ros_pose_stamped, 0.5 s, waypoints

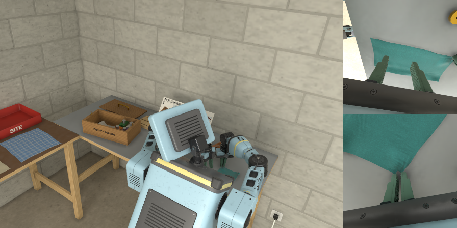R 596 15 13, 0 0 -100, -63 78 -1, 7. L 420 41 89, -2 -26 -97, 99 -11 0, 46. Base. Camera -804 -409 1137, 75 45 -48, 54 -84 6
right_pose: {position: {x: 0.5956, y: 0.0151, z: 0.0131}, orientation: {x: -0.333, y: 0.943, z: -0.002, w: 0.002}}
right_gripper: {position: 0.0068}
left_pose: {position: {x: 0.4201, y: 0.0410, z: 0.0894}, orientation: {x: 0.737, y: 0.663, z: -0.096, w: 0.088}}
left_gripper: {position: 0.0463}
base: {forward: 0.0000, left: 0.0000, turn_left: 0.000}

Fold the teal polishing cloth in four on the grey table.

right_pose: {position: {x: 0.5914, y: 0.0075, z: 0.0302}, orientation: {x: -0.349, y: 0.937, z: -0.001, w: 0.005}}
right_gripper: {position: 0.0130}
left_pose: {position: {x: 0.4205, y: 0.0410, z: 0.0892}, orientation: {x: 0.737, y: 0.663, z: -0.096, w: 0.088}}
base: {forward: 0.0001, left: 0.0000, turn_left: 0.000}
